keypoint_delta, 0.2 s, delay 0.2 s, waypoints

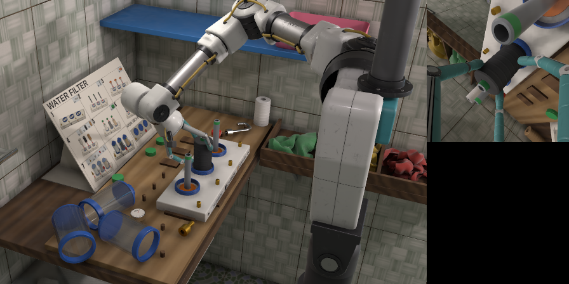R -5 790 1341, 55 72 43, -81 33 48, 65, tips 0 -34 201, 39 22 199, -31 22 201. Base. Camera 1702, 2 50 87, 100 -5 0

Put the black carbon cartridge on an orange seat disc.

R489481493506497496494502503t500496500i503502500m496502500 B500500500
